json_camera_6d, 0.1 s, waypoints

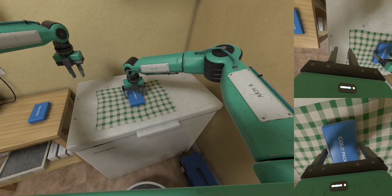R -79 -22 712, -2 65 76, 95 -22 22, 108. L -370 -125 599, -2 67 74, 98 -14 14, 34. Base. Camera 1367, 0 -70 -71
{"right": {"position": [-0.079, -0.022, 0.712], "rotation": [-0.308, -0.724, 0.617, 0.951, -0.219, 0.218], "gripper": 0.108}, "left": {"position": [-0.370, -0.125, 0.599], "rotation": [-0.197, -0.729, 0.655, 0.980, -0.135, 0.144], "gripper": 0.034}, "base": [0.000, 0.000, 0.000]}

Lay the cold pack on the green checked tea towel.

{"right": {"position": [-0.079, -0.023, 0.711], "rotation": [-0.309, -0.724, 0.617, 0.951, -0.221, 0.216], "gripper": 0.108}, "left": {"position": [-0.365, -0.118, 0.616], "rotation": [-0.184, -0.731, 0.658, 0.983, -0.125, 0.137], "gripper": 0.034}, "base": [0.000, 0.000, 0.001]}
